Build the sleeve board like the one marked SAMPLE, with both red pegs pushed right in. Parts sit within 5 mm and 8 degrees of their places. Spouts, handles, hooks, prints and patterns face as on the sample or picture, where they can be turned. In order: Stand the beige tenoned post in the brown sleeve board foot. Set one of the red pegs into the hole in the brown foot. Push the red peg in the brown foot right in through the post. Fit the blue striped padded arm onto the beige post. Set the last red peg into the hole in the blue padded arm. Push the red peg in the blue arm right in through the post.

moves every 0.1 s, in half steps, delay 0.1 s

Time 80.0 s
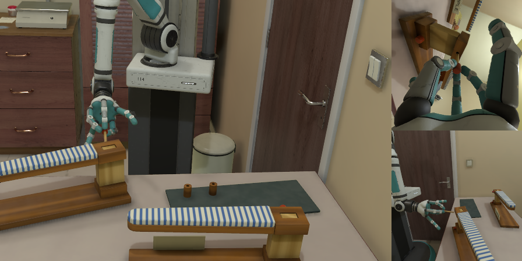C526 R441664580520520404446421472012t500487646i589471645m509512646r491512646l400468640e440552657

R503500491
R503502491
R501500492500502500500
R497502494
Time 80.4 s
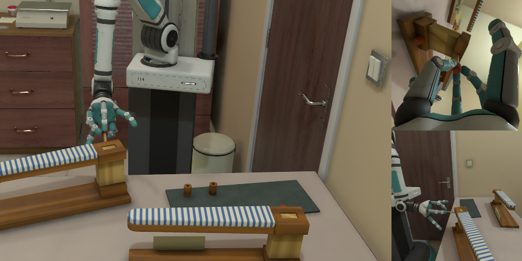C526 R441665578520521404446421472012t500487646i589471645m509512646r491512646l400468640e440553656

R493504497502504500500
R491504497504504497500
R495502497505502493500
R495502497508502488500
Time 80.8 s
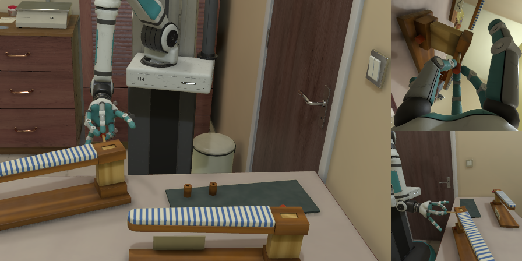C526 R440666577518522404443423471012t500487646i589471645m509512646r491512646l400468640e440553656

R493502495511502484500
R493502495518502473500
R495502493522502462500
R497500492526502449500
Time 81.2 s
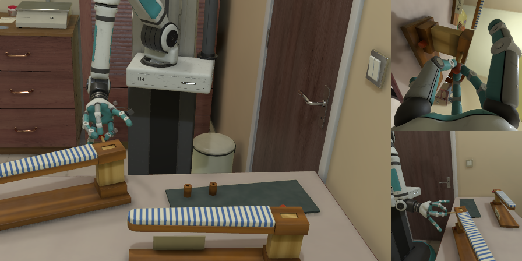C526 R438667576522529407429440464012t500487646i589471645m508512646r491512647l400468640e441551658

R497500492530502440500
R497500492532500438500
R497500494532500438500
R499502494532500438500
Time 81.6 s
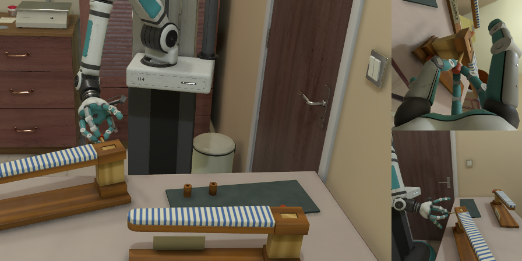C526 R438667575535535413412480457012t500486646i589471645m508512645r491512647l400468640e440550660

R499502494534500437500
R499502494534500435500
R501502494532500436500
R501502494532498436500
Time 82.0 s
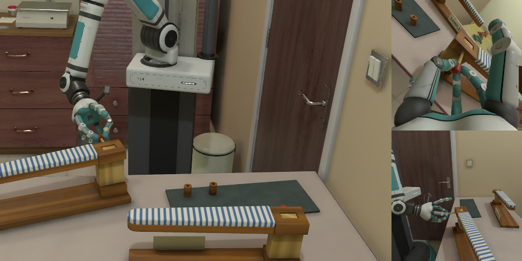C526 R438667574553533422417539459012t500487646i589471645m508512645r491512647l400468640e434555657

R499502496532498438500
R502502498531498442500
R504502497526498451500
R504502497518498462500m493490494r509487491
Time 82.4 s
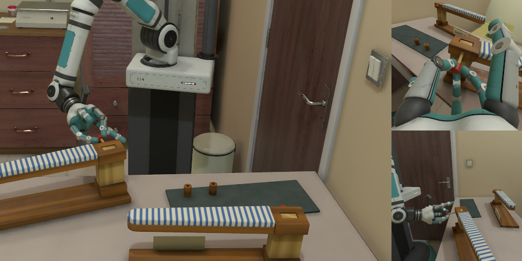C526 R438667573565524428440574470012t500487646i589471645m508512645r491512647l400468640e429561654

R502502500512500476500
R502500502508500486500
R504500501
hold
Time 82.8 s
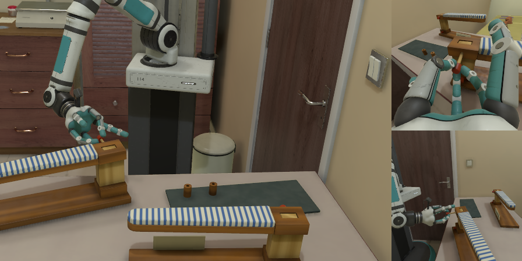C526 R438667573569519430452585476012t500487646i589471645m509512646r491512647l400468640e426565652

hold
Rt500512493m495493496r507490493
Rt500504498m498497499r502497498
Rt500499500m500501500r500501500
hold
Rm501501500r500501500
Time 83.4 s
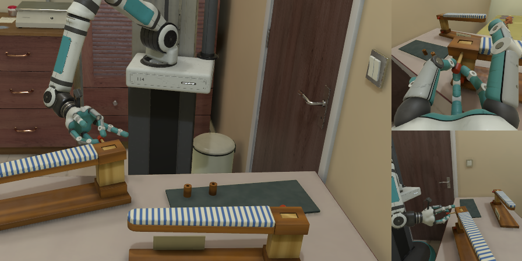C526 R438668573569519430452585476015t500485647i589471645m509513646r490513647l400468640e426565652

Rt500499500
Rt500497500m502502500r498502500
Rt500492500i508498496m505506500r495506500l496498497
Rt500490500i513496493m507509500r494508499l494498496
